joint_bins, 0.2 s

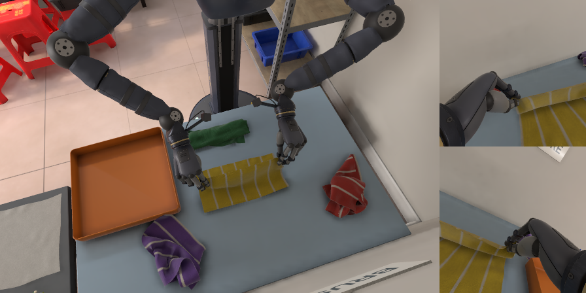R joints 63 60 -108 104 -27 -44 129, 565 -262 89, 46 19 -87, 89 -9 45, 0, tips 14 41 126, 26 49 125, 9 53 127, -10 43 56, -22 42 50. L joints 71 19 -120 97 -8 -72 139, 561 -1 89, 45 -30 -84, -89 -17 -42, 0, tips 15 -40 125, 24 -49 125, 7 -49 126, -10 -43 56, -22 -42 51. Torso joints 765. Base. Camera 829 -262 847, -44 10 -89, 28 96 -3

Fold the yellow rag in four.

119 129 128 130 116 122 135 0 128 128 128 128 128 128 128 128 128 128 128 128 128 128 128 120 127 126 128 117 121 131 0 128 128 128 128 128 128 128 128 128 128 128 128 128 128 128 127 128 128 128
